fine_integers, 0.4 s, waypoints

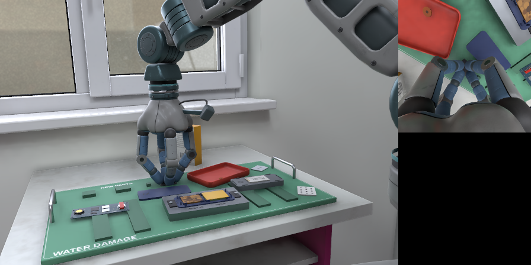R 531 285 27, -1 1 -100, -19 98 1, 13, tips 0 -14 158, 14 0 158, 0 17 158, -13 0 158. Camera -116 274 246, 98 -9 -20, -10 -99 -3
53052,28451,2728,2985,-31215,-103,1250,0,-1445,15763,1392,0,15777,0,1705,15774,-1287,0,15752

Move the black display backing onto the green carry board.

53058,28477,2617,2992,-31215,-115,1852,0,-1949,15759,1904,0,15766,0,1909,15775,-1909,0,15751
